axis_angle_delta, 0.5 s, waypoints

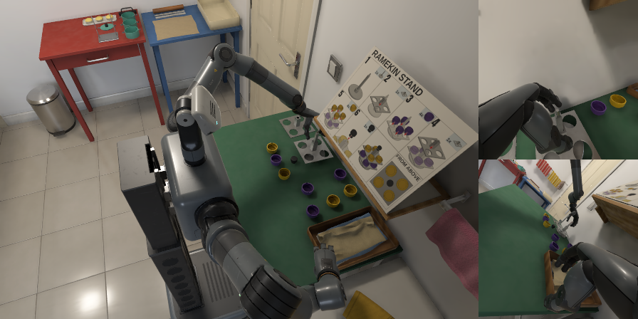R 377 -293 96, 21 18 -96, 39 89 25, 58, tips 17 10 124, 27 84 125, 6 84 124, -16 84 121. L 622 240 133, 0 -51 -86, -100 1 0, 60, tips 17 -9 124, 27 -85 125, 6 -85 124, -16 -86 121. Base. Camera 5 -607 1148, 18 62 -77, 95 -30 -1

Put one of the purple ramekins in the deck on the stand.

right position: 0.0 0.0 0.0; rotation: 0.99 0.11 0.01 0.1; gripper: 5.8; thumb: 0.0 0.0 0.0; index: 0.0 0.0 0.0; middle: 0.0 0.0 0.0; ring: 0.0 0.0 0.0
left position: -0.4 0.1 7.2; rotation: 0.73 -0.68 -0.07 0.5; gripper: 6.0; thumb: 0.0 0.0 0.0; index: 0.0 0.0 0.0; middle: 0.0 0.0 0.0; ring: 0.0 0.0 0.0
base: 0.0 0.0 0.0
